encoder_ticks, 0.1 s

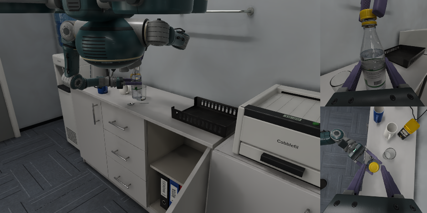R joints 76 15 -70 99 73 -87 -165, 349 44 1080, 15 33 -93, 90 -43 0, 45. L joints -3 15 -10 84 108 -52 79, 359 34 964, 49 -87 -7, -87 -49 0, 59. Torso joints 658. Camera -889 -497 1357, 88 28 -38, 30 -95 0
2911,2215,1252,3177,2878,1056,169,45,2019,2217,1936,3006,3276,1454,2951,59,658

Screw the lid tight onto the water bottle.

2911,2215,1253,3176,2878,1057,168,45,2019,2218,1936,3007,3276,1454,2952,57,658
